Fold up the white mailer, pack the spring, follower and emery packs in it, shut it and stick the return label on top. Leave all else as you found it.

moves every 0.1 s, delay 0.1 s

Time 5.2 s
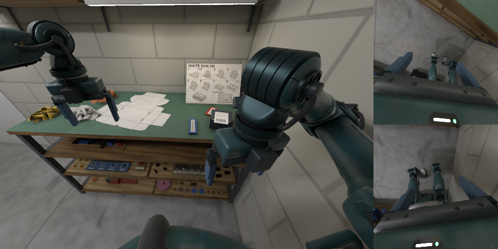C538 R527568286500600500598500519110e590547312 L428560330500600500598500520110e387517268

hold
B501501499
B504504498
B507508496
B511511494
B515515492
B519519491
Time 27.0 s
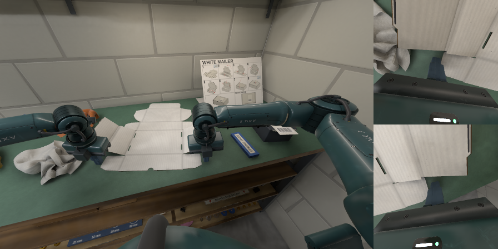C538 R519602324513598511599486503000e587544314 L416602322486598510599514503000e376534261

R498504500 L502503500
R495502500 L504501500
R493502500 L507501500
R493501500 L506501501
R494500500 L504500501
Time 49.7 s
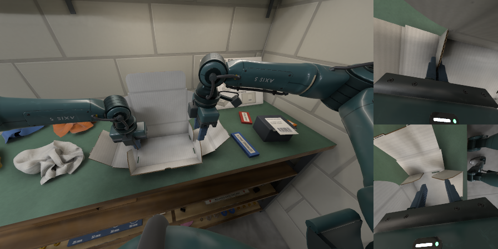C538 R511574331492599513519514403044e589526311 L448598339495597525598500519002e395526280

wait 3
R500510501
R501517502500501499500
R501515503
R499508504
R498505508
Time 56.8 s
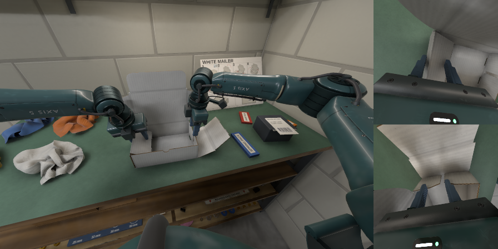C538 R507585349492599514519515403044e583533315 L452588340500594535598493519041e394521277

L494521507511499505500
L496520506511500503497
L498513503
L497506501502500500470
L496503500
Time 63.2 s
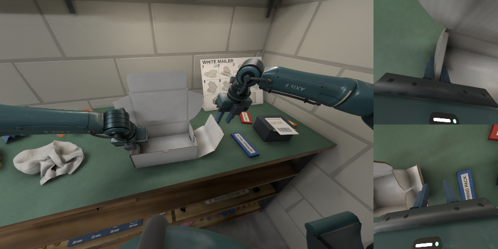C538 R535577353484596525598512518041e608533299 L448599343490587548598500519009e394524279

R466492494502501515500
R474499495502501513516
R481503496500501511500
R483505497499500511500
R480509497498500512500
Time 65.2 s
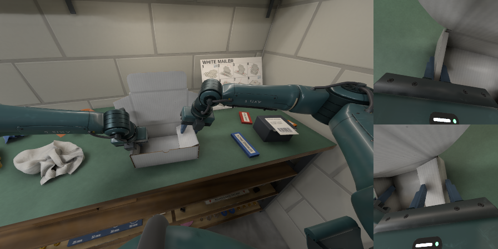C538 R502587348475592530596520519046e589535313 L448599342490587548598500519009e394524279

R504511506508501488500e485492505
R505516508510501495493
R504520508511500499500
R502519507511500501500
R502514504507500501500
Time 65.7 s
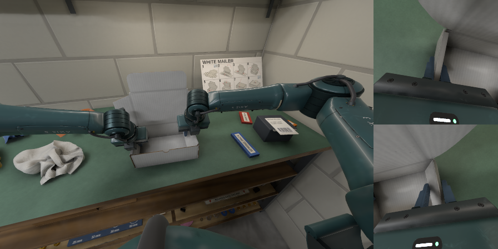C538 R503593351492590544598500519031e582533315 L448599342490587548598501519009e394524279

R503508502502500500469
R504505502
R504502502
R503501501
R501500500
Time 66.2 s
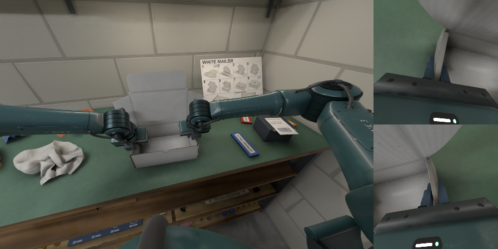C538 R505597352491587549598500519010e584536315 L448599343490587548598501519009e394524279

R501500500
hold
hold
hold
R500502500500500500509
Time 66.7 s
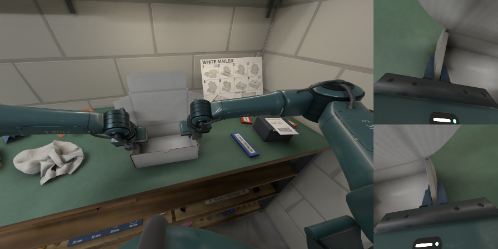C538 R505597352491587549598500519008e584535315 L448599342490587548598500519009e394524279

R499505500
R500509500
R500514500500500500509
R500517500
R500517500
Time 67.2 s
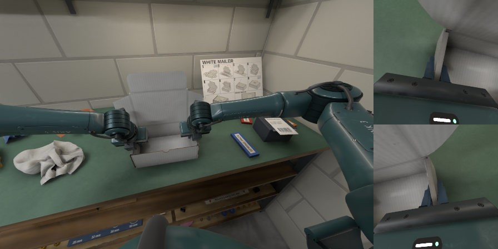C538 R505598352490586550598500519010e584537315 L448599343490587548598501519009e394524279

R500518500
R500519501500500500500
R500518501
R500517501501500500509
hold
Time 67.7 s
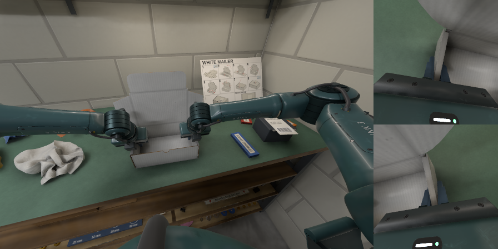C538 R505600352491587548598500518010e584537315 L448599343490587548598501520009e394525280

hold
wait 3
R500517502
R500519502
hold
R500519502
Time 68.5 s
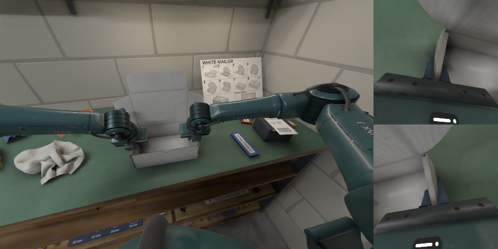C538 R505600352491588547598500518010e584537316 L448599343490587548598501520009e394525280

hold
R500519502503499499511
R502519503504499496500
R505519503504500492516
R506519503505500490500
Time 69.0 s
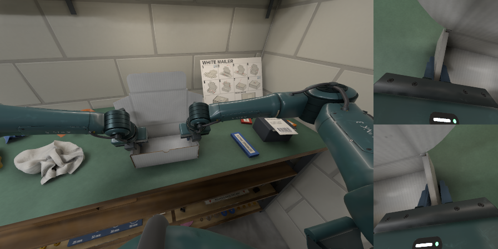C538 R506600352494588547598497519026e583537316 L448599343490587548598501520009e394525280

R506519504505500490500
hold
R503519503504501497500
hold
hold
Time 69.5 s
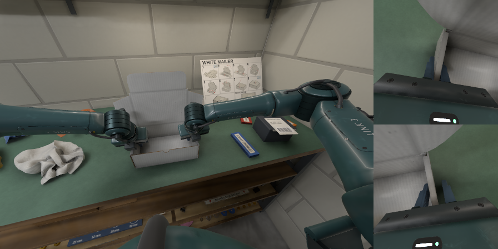C538 R507600353501587549597487520031e580536317 L448599343490587548598501520009e395525280

hold
R498508502502502506493 L500501502
R494499501500502513487 L499502503
R495497501501501510500
R497498502
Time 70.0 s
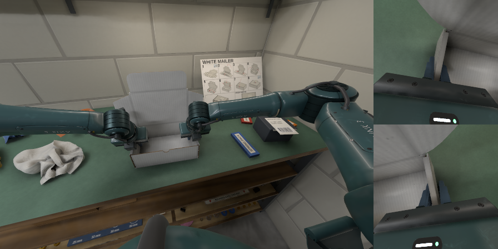C538 R506599352492588547598498519018e583536315 L448598343490587548598501519009e394524279

R498499501502500501500
hold
R500500500
R500500500501500500482
hold
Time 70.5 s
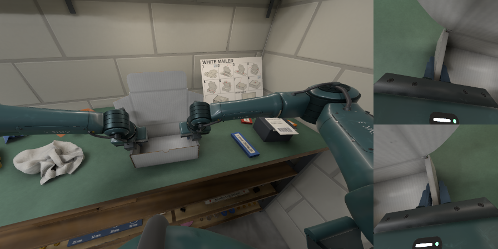C538 R505598352491587549598500519018e584537315 L448599343491587548598500519009e394524279

hold
hold
hold
R499498503 L498499504
R498495508 L497497509
R496496521 L495497522e507497505
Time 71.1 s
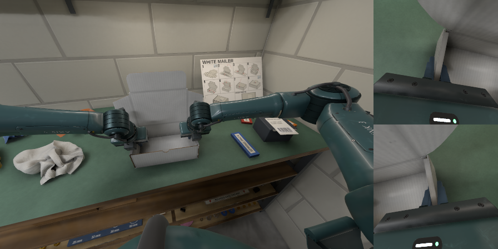C538 R505598353491586549598500519009e584537315 L448599343491587549598500519009e394524279

R494499531 L494499532
R495505525 L495504526
R498508512 L497507513
R499505503 L499505504
R500503501
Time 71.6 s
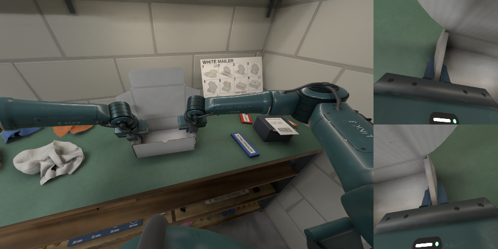C538 R503599364491587549598500518009e580538316 L446599354491587548598500518009e398525282

hold
hold
R500497499500500500517 L500498501501500500517
R500490498 L500492500501501500500
R500479495498500500500 L501483497499501499500
R501471493496500499500 L501479493495500499500
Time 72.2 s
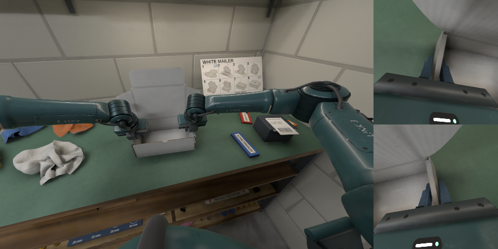C538 R503596363491587549598500518023e580537316 L446596354491587548598501517023e398524281

R502466492494500499500 L502476490492500499500
R502465491493500499500 L502473488490500498500
R502470489491500498500 L502467490492500498500
R502479489490501498535 L501463493494500499500
R504490491492508500500 L500455496
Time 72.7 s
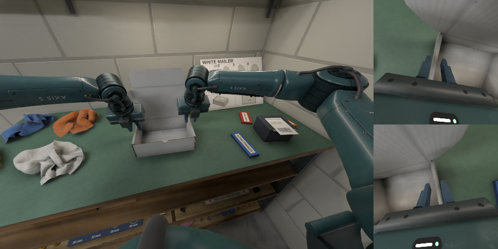C538 R504579358493593537598500518026e580529315 L447581349494593536598500517026e397518279

R508497493495516502500 L500450499
R513500493495523503500e503496498 L500466500
R518501494494528504500e506496497
R522501495493533504500 L500500501
R525501495492537505500
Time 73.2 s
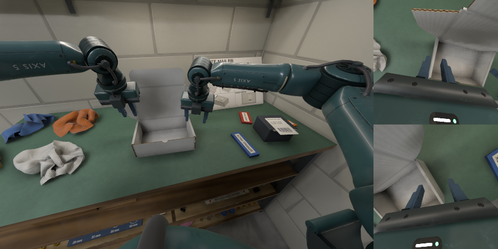C538 R511577354501596527598505479061e581526314 L447564348494594534598500517026e398511276

R526500494492539506500
R528501494492540506500 L500501500
R529501495492541505500
R527501495492541505500
R525500494492539505500
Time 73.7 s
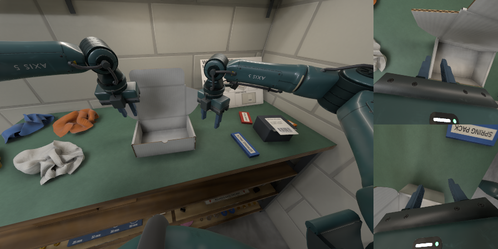C538 R525578351504599510556506417061e589528311 L447565348494594534598500517026e398511276

R524500494493537505500e518500490
R524500495496537503500
R525500496498538501500
R526500495500540500500
R527499495500541500500
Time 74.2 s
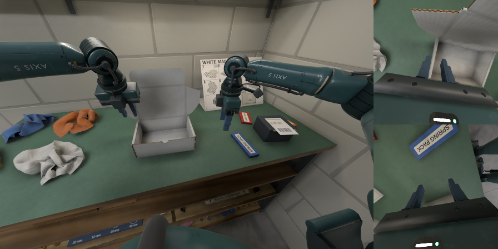C538 R539578348500600500486500401061e599529305 L447565348494594534598500518026e398511276

R528499495500542500500
R528500495500542500500
R527500495500541500500e518500483
R525500495500537499500e516500484
R522500496500532499500e512500487
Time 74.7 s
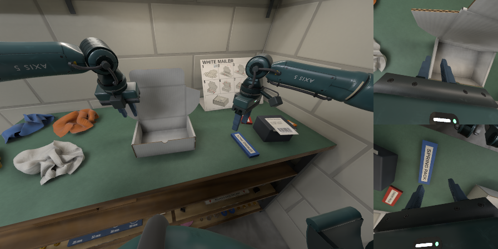C538 R554577345500600500421500439061e610530296 L447565348494594534598500518026e398511276

R519500497500527500500
R513500498500519500500
R508502498500512500500
R504512499500506500500
R501521500
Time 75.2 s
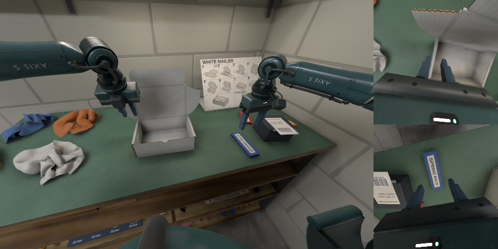C538 R562578344500600500404500473061e615531291 L447565348494594534598500518026e398511276

R500516500
R500506500
hold
R500500500
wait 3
L500499500
hold
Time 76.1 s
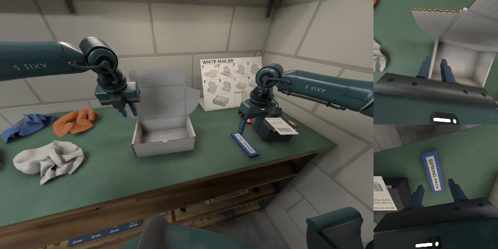C538 R562583344500600500404500474061e616533291 L447565348494594534598500518026e398511276

hold
hold
R501510500
R502520499
R503525499
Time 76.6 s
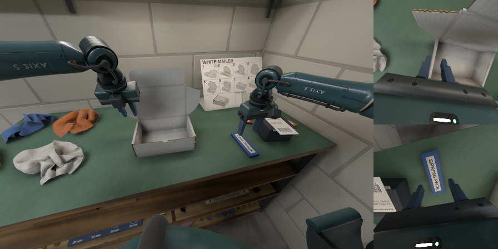C538 R562586344500600500404500474061e616533291 L447564348494594534598500518026e398511276

R502526499500501500500
R501524499
R500520500
R500515500
R500512500
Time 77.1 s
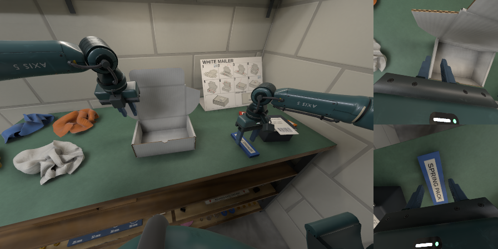C538 R563599344500600500403500474061e616537290 L447564348494594534598500518026e398511276

R500507500
R500502500
hold
R500499500500500500469
hold
R500500500
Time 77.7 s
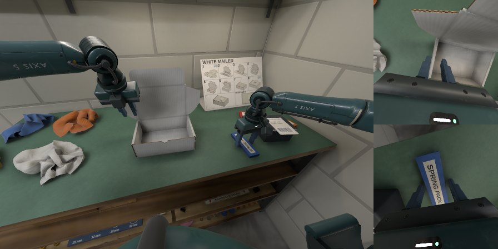C538 R563601344500600500403500474057e616538291 L447564348494594534598500518026e398511276

hold
hold
hold
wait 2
R500487500
R500473500
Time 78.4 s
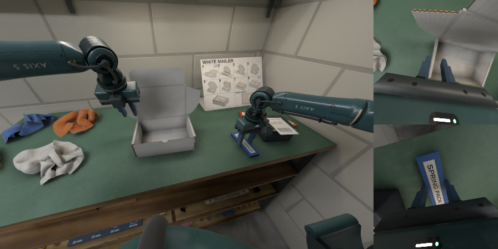C538 R563600343500600500403500474043e616538291 L447564348494594534598500518026e398511276

R499461500e499485499
R499458500e498485500
R500460501e497487501
R500469500
R500483500
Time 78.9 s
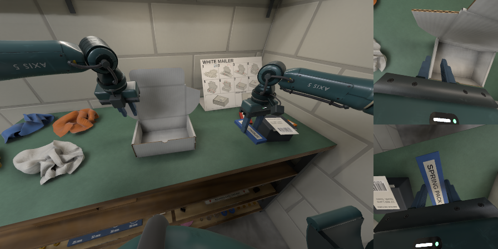C538 R563580344500600500403500474043e616532290 L447564348494594534598500518026e398511276

R500494500
hold
hold
R483500502500490500500 L479499499e489499491
R464500504500480500500 L457499497e477502481
R446500505500471499500 L448499496
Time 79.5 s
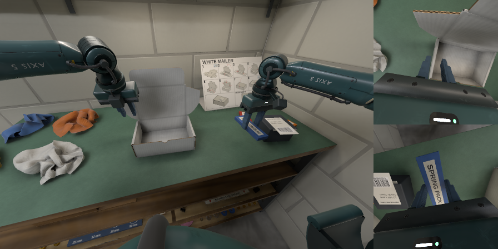C538 R560577344500600500405500469043e614530292 L444564348494594534598500517026e396511274

R435500506500464500500 L453500497
R427499507500459501500 L472500498
R422500508500456501500 L490500499
R419500508500455501500
R420500507500457501500
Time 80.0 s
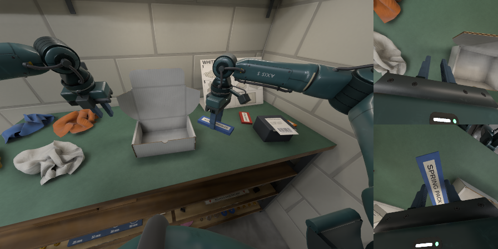C538 R524578348501600499447500415043e590527311 L425564347494594534598500517026e386514266

R425499505501461500500
R433499505501467500500
R447500503501475501500
R460502501501484501500
R473515500501492501500
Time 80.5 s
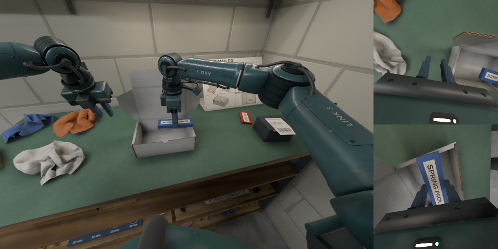C538 R487578350501600499511499401043e555528319 L425564347494594534598500518026e386514266

R482530499e484512501
R489541499e490517502
R492543498500501500500e492521502
R496534499e497517501
R499522500e498510501
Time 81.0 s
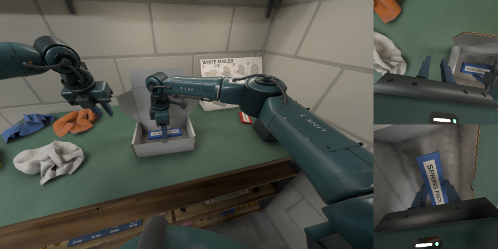C538 R476594349500600500518500402043e546535320 L425564347494594534598500517026e386514266

R501514500
R501510500
hold
R500504500
hold
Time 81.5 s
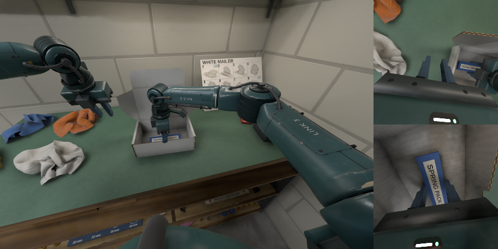C538 R476600349500600500518500402043e545539320 L425564347494594534598500517026e386514266

hold
R500504500500500500515
hold
hold
R500499500500500500500
R500495500
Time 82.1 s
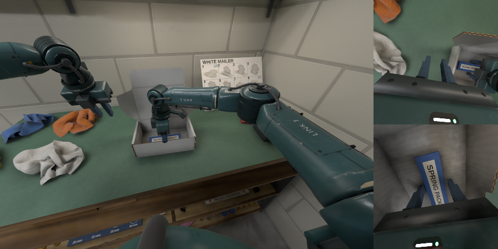C538 R476601349500600500518500402058e545539320 L425564347494594534598500517026e386514266

R500488500
R500475500
R500461500
R500454500
R500457500
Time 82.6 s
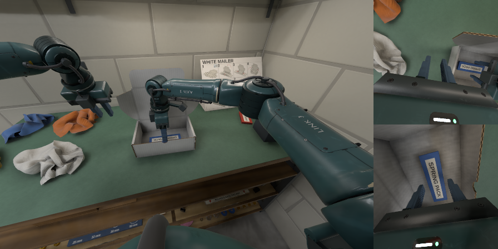C538 R476591349500600500518500402058e546534319 L425564347494594534598500517026e386514266

R503469500500500500508
R509485502
R519497504500499499500
R530500505500498498500
R541500506500498498500
